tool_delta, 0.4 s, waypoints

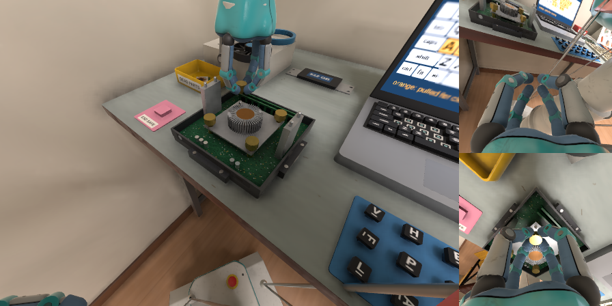R 21 149 284, -1 100 0, 77 1 -64, 13, tips 0 -13 123, 13 0 123, 0 14 123, -13 0 122. L -126 193 -26, 81 26 52, 41 -89 -19, 13, tips 0 14 123, 13 0 124, 0 -13 124, -13 0 123. Base. Head -21 50. Camera 1065, 0 77 64, 100 0 0

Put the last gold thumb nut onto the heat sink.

R501499516500500500487t500511494i484500491m500484491r515500492 L500500500500500500499t500500500i500500500m500500500r500500500 B500500500
